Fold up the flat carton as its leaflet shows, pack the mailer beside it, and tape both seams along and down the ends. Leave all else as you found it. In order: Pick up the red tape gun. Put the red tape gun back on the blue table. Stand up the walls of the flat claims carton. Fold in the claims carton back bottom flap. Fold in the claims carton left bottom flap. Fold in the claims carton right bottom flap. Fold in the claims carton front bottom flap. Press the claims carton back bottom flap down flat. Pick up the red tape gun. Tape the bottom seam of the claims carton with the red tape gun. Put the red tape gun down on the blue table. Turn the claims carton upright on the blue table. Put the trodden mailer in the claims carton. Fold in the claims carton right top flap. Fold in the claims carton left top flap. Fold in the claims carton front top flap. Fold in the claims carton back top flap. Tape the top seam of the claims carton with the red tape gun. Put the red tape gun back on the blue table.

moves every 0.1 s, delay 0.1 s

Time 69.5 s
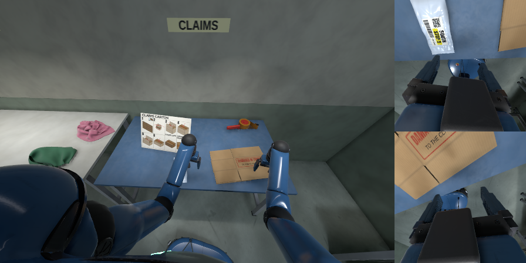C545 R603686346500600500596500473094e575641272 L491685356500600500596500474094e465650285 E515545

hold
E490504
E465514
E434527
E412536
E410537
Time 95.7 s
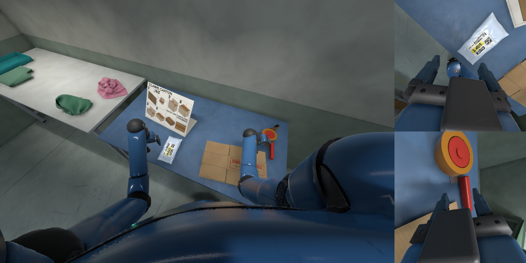C556 R619703360568572516573435481058e558649275 L431678341498599512598500521094e442647260 E488556

R461506511506493529500
R460505511506493529500
R459504510507493528500
R463502509506495524500
R469502507504496518500
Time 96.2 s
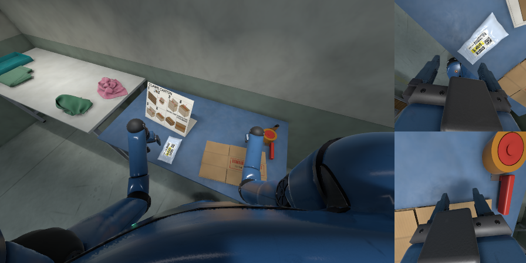C556 R597706366521592532598483487058e558650271 L431678341498599512598500521094e442647260 E488556

R482501505502497510500
hold
hold
hold
hold
hold
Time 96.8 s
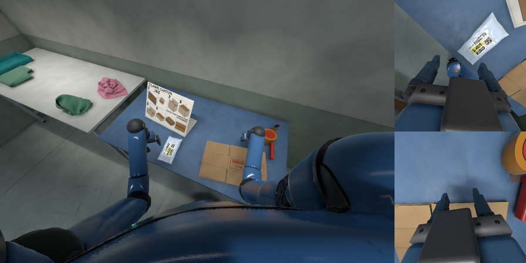C556 R591707368508593535599495490058e559650272 L431678341498599512598500521094e442647260 E488556

hold
R500501499
hold
R500500500
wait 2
B496500496
B485498486
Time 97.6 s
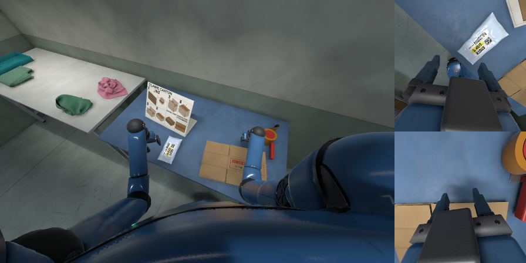C556 R591707368508593535599495490058e559650272 L431678341498599512598500521094e442647260 E488556

B470496472
B457494460
B449494453
B446494451
B450495453
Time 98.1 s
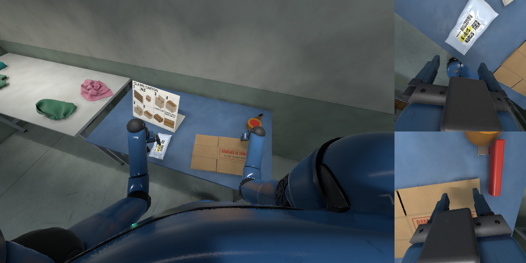C557 R591707367508594534599495490058e559650271 L431678341498599512598500521094e442647259 E488556

B459496461
B472497473
B487498487
hold
hold
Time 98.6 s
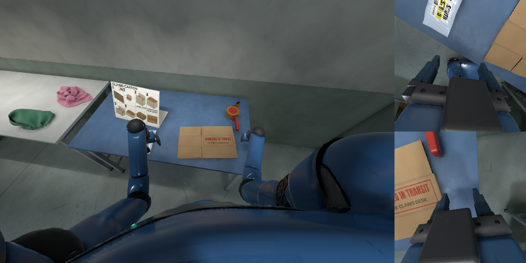C556 R590707369507593535599496490058e558650274 L431678342497599513598500521094e442648262 E488556

hold
hold
hold
hold
hold
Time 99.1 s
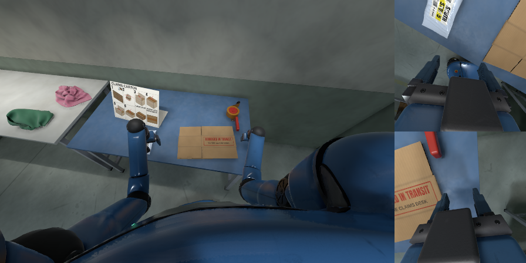C556 R591707368508593535599495490058e559650272 L431678341498599512598500521094e442647260 E488556

hold
R494500503500499503500 L508511511502502500489
R488499503501499506500 L518521521505503501460
R484497504503498509500 L525526528507505501460
R481496504503497512500 L529529532509506501460
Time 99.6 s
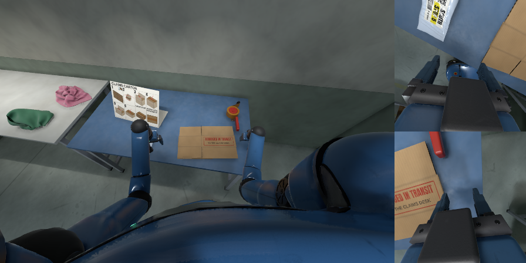C556 R588707368503593535600500491058e559650272 L435683346497599516598500519094e444647260 E488556

R480496505503497513500 L531531534511507501460
R480496506503497514500 L531532535512507501460
R480497506503497514500 L530532534512507501460
R482500505503497513500 L528532532511507501460
R486505503502498510500 L522530524508505500460
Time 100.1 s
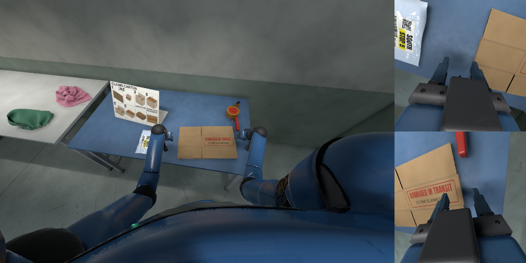C556 R577705371479589540597525497058e560650273 L451700365498594534600500506047e448646265 E488556

R490508502502498506500 L515525516505503500467
R495506501 L507514508503502500500
L502504502
hold
R500499499 L500500499
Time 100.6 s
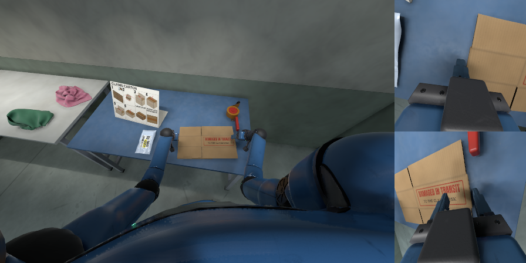C556 R572708372469585542594534501058e561649274 L458711373500591542600500500000e450643269 E488556

hold
hold
R497511500 L502511500
R495521500500501500500 L503521500
R496521500 L502521501
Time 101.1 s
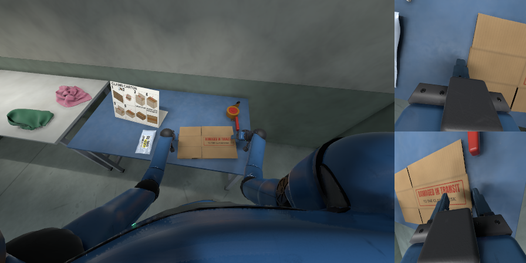C556 R572710372469585542594534501058e561649274 L458713373500591542600500500000e450643270 E488556

R497517500 L502517501
R498514500 L501513500
R500510499 L500509499
R500504499 L500505499
R500504499499500500503
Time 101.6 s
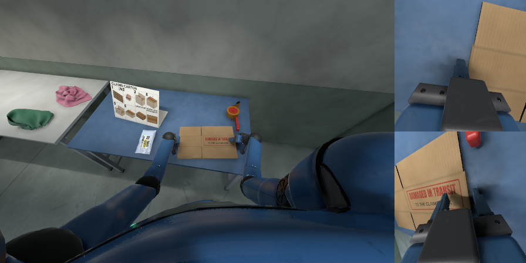C556 R571718373469585543594534500057e561649275 L459721373500591542600500500000e451641273 E488556

hold
hold
hold
hold
R496501499 L504501499
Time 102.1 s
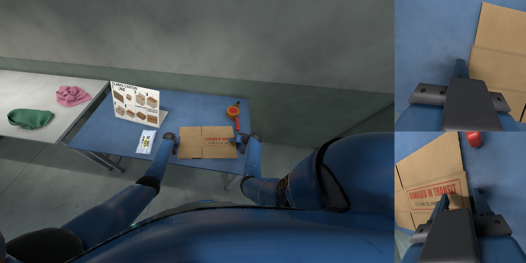C556 R571718373469585542594534500059e561649276 L460721374500590543600500500000e451641274 E488556

R492498499 L508498499
R490498499 L509498499
R492498500 L507498500
hold
hold
